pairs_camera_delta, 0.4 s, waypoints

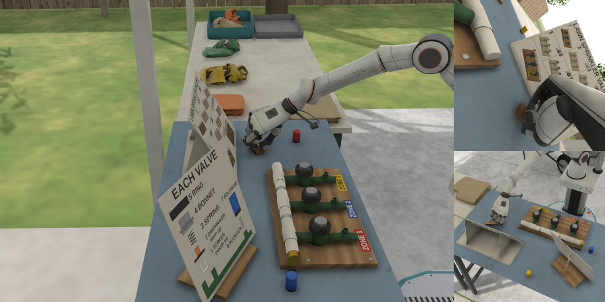R 112 -15 1699, -24 62 75, -91 14 -40, 0, tips 25 54 154, 27 77 156, 9 62 99, -14 57 89, -30 57 80. Base. Camera 1723, -1 -86 -51

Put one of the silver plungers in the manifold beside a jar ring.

position x=-1 y=-3 z=-2 rotation rx=+0.1 ry=+0.4 rz=+0.3 thumb thumb_x=+1 thumb_y=+8 thumb_z=-3 index index_x=+2 index_y=-9 index_z=-4 middle middle_x=+0 middle_y=+0 middle_z=-7 ring ring_x=+0 ring_y=+1 ring_z=-6 little little_x=+0 little_y=+1 little_z=-4 | base forward=+0 left=+0 turn_left=+0.0
